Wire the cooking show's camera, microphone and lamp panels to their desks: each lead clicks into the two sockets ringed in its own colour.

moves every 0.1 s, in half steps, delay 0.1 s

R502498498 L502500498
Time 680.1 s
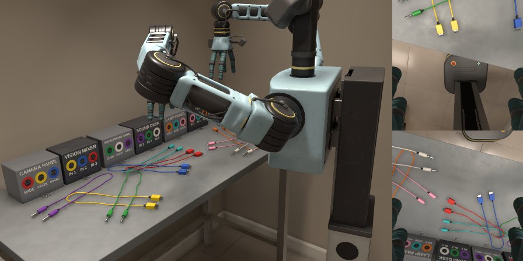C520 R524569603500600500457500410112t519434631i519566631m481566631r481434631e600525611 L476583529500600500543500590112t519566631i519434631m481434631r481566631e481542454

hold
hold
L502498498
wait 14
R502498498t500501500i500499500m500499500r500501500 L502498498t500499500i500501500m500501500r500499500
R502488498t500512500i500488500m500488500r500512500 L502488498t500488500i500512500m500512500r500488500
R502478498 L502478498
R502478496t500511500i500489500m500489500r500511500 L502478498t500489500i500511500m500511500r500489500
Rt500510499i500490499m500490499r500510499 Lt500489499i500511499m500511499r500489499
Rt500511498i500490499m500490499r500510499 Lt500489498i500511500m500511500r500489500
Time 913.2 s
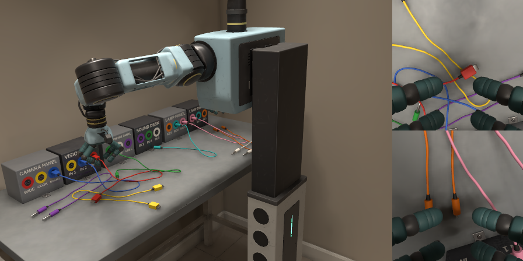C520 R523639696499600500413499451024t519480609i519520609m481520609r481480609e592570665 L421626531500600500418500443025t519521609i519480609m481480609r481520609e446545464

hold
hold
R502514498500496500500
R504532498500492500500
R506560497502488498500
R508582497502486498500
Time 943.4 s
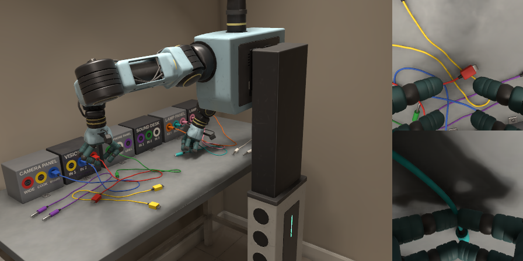C520 R485659627456590494513500401000t519494607i519505607m481505608r481495608e580592656 L421626531500600500418500443025t519521609i519480609m481480609r481520609e446545463

Rt500486502i500515502
R504498500t500495501i500507501
R504490500t500499500i500502500
R504478502
R502458502
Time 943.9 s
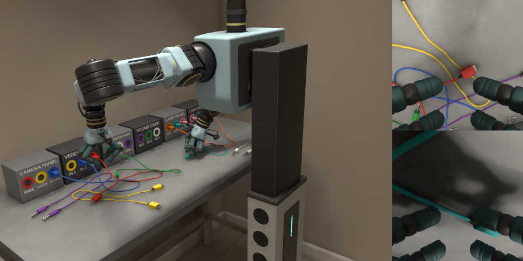C520 R488659626456590494513500401026t519479609i519521609m481520609r481480609e582591656 L421627531500600500418500443025t519521609i519480609m481480609r481520609e446545464

R500440500500500498500t500501500
R498426498501502492500
R496422498501504478500
R488426499505510455500
R482432498507512437500
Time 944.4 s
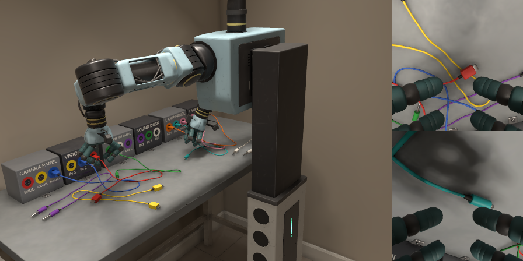C520 R488648626460591495512500401025t519480609i519521609m481520609r481480609e580588658 L421626531500600500418500443025t519521609i519480609m481480609r481520609e446545464

R481444496506512433500
R483458496503510443500
R492474497502506464500
hold
R504494500
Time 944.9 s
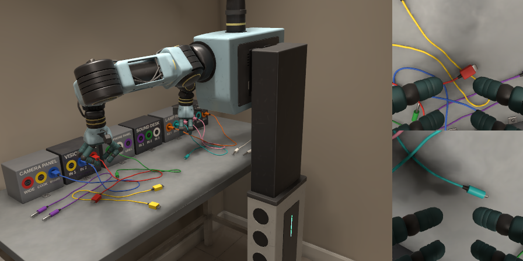C520 R485638626496600499504499400024t519480609i519521609m481520609r481480609e557590658 L421627531500600500418500443025t519521609i519480609m481480609r481520609e446545463

hold
hold
hold
hold
R504500498500488500500
